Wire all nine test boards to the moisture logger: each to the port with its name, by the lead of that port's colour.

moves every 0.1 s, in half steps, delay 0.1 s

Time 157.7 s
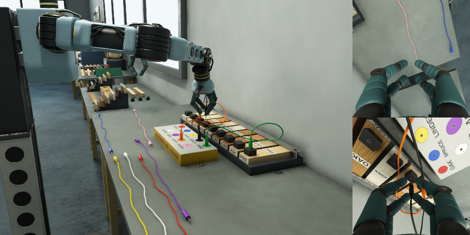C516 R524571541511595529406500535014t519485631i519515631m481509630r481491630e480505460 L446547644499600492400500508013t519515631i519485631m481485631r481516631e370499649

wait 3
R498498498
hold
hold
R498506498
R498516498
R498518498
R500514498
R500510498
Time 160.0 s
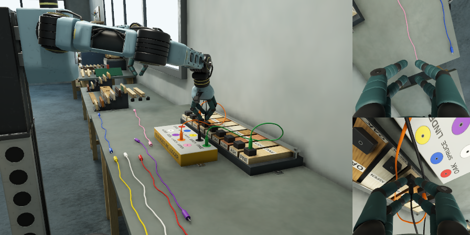C516 R524577541511595529406500535014t519485631i519515631m481509630r481491630e479508461 L446547644500600492400500508013t519515631i519485631m481485631r481516631e370499649

R498522498
R498524496
R498528496
R500532496
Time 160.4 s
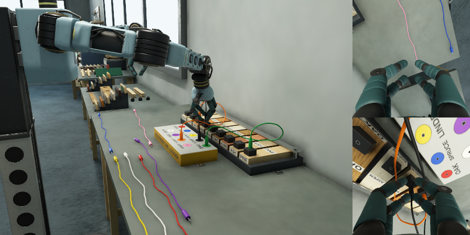C516 R524578541512595530406501535014t519485631i519515631m481509630r481492629e479509461 L446547644500600492400500508013t519515631i519485631m481485631r481516631e370499649

R500526500
hold
R498514500
R498506500
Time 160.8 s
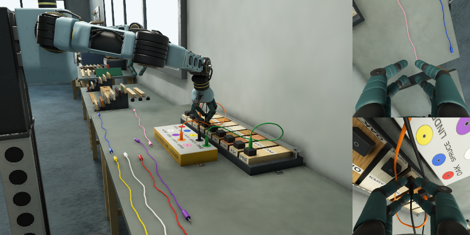C516 R524579541512594531406501535014t519485631i519515631m481509629r481491629e479509461 L446547644500600492400500508013t519515631i519485631m481485631r481516631e370499649

R498498500
R498492500
R498490500
R496490500
